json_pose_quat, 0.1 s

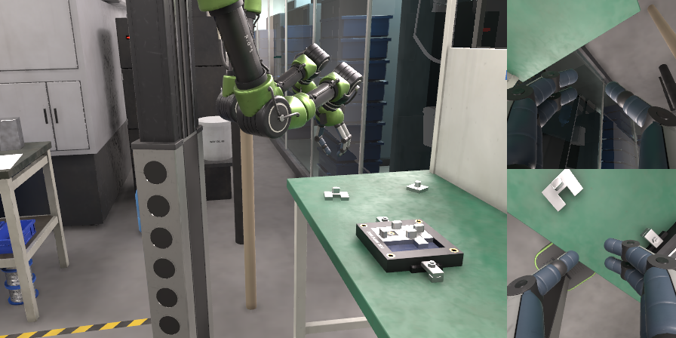R 338 225 204, 17 10 -98, 87 -49 10, 29, tips 0 -23 145, 12 23 147, -12 22 146. L 251 501 270, 21 34 -92, -92 39 -7, 32, tips 0 25 146, 12 -24 146, -12 -24 147. Base. Camera 310 -1100 549, -17 94 -29, 99 17 -2
{"right": {"position": [0.338, 0.225, 0.204], "rotation": [0.002, 0.856, 0.507, 0.098], "gripper": 0.029, "thumb": [0.000, -0.023, 0.145], "index": [0.012, 0.023, 0.147], "middle": [-0.012, 0.022, 0.146]}, "left": {"position": [0.251, 0.501, 0.270], "rotation": [0.186, -0.544, 0.814, 0.082], "gripper": 0.032, "thumb": [0.000, 0.025, 0.146], "index": [0.012, -0.024, 0.146], "middle": [-0.012, -0.024, 0.147]}, "base": [0.000, 0.000, 0.000]}

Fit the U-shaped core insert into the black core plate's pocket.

{"right": {"position": [0.343, 0.278, 0.208], "rotation": [0.013, 0.941, 0.337, -0.018], "gripper": 0.028, "thumb": [0.000, -0.022, 0.145]}, "left": {"position": [0.242, 0.509, 0.272], "rotation": [0.184, -0.553, 0.808, 0.086], "thumb": [0.000, 0.026, 0.146]}}
